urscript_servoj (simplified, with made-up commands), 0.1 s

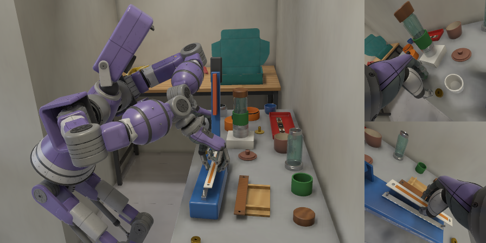R joints 138 54 -94 116 69 -73 60, 551 -163 114, 0 0 -100, 99 11 0, 19, tips 15 29 124, 24 63 125, 6 63 125, -10 43 56. L joints 150 32 -110 129 86 -107 154, 435 146 80, 3 1 -100, -46 -89 -2, 42, tips 15 -18 125, 24 -75 125, 7 -75 125, -10 -41 66. Torso joints 296. Base. Camera 827 -1176 682, -32 87 -37, 95 32 -6
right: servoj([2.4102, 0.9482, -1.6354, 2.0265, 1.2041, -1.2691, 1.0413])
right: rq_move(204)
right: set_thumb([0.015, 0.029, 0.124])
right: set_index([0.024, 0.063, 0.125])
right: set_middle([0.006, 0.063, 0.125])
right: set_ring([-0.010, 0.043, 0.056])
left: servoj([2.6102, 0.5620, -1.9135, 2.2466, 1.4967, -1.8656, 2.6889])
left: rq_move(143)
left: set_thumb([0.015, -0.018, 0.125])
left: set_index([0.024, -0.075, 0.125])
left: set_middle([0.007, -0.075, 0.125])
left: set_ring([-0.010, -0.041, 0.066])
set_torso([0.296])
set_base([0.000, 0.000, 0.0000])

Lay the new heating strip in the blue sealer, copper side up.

right: servoj([2.4081, 0.9477, -1.6362, 2.0269, 1.2020, -1.2673, 1.0428])
right: rq_move(242)
right: set_thumb([0.015, 0.042, 0.120])
right: set_index([0.023, 0.056, 0.123])
right: set_middle([0.006, 0.057, 0.123])
right: set_ring([-0.010, 0.042, 0.057])
left: servoj([2.5853, 0.4687, -1.9664, 2.1916, 1.5272, -1.8127, 2.7791])
left: set_index([0.024, -0.076, 0.125])
set_torso([0.297])
set_base([0.000, 0.000, -0.0001])
